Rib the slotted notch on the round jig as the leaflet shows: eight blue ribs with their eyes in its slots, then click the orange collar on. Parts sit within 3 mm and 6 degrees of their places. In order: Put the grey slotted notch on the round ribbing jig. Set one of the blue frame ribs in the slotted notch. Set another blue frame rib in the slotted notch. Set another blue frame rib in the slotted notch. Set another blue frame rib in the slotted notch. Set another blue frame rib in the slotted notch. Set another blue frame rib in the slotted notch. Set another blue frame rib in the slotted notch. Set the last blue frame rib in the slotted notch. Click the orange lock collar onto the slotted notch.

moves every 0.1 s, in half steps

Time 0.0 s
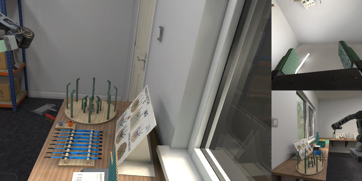C522 R368554432473506404595486472094e305515468

hold
B504500502
B516500507
B531500513
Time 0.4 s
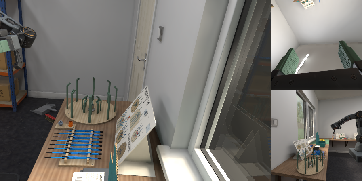C522 R372554434474506404595486473094e308515469

B544501519
B552501522
B556501523
B554501522
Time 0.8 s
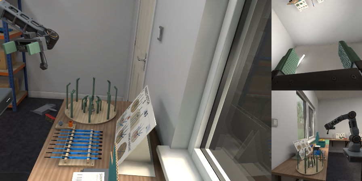C522 R398554443480506402597486480094e329515474

B549501522
B539501517
B524500509
B510500502
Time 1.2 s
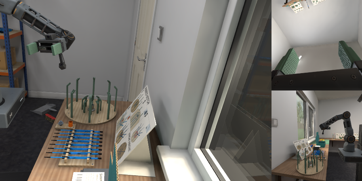C522 R413554450485506401598486484094e346515479

hold
hold
hold
hold
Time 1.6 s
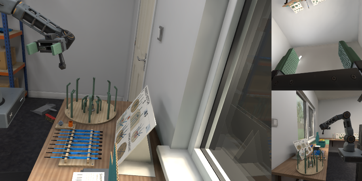C522 R413554450485506401598486484094e346515479

hold
R504516501506498499460
R508536502513496499460
R511558505519496496460
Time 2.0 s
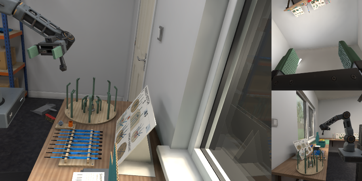C522 R413559450486513402598486485094e347515479

R513578507528496494500
R513594513535498492500
R510606519542500489460
R506608528544502488464
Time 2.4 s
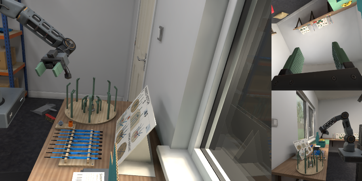C522 R416581454489540409597484481063e351516480

R500608535544506486500
R496606542547512484500
R493604548547518482500
R492598552546522480500
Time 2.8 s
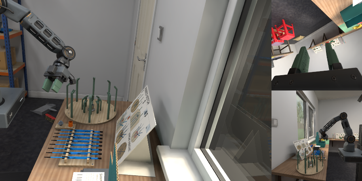C522 R415604463487569429592481465040e356517481

R491592555544526479500
R490586559541530481500
R490580559541534481500
R492574560538538480500
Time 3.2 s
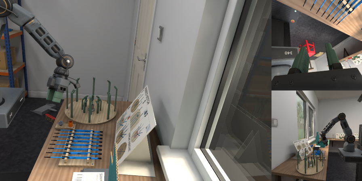C522 R413623476485589456577482439040e360519482

R493568556536538480500
R496566552533540481500
R501562549529542482500
R504560546527544482500
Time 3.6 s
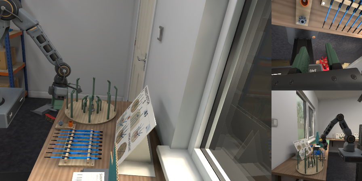C522 R412636486488597478555488417040e365521483

R505558542525544481500
R506552534522542485500
R509546525517536488500
R509536516513528489500
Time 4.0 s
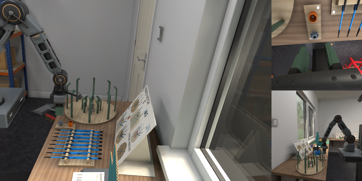C522 R414648494497600497523498403040e372525485

R504524511508520492500
hold
R501502502
R502500500500500500500
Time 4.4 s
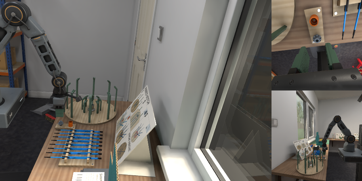C522 R414651496500600500517500401040e374526485

hold
hold
R498506500
R500516500
R500534498500500502500
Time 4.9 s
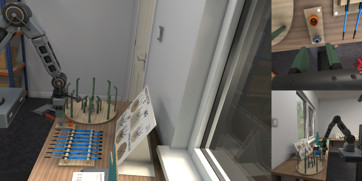C522 R414652496500600500517500401040e375527485

R500548498
R500546498
R500534500
R500522500
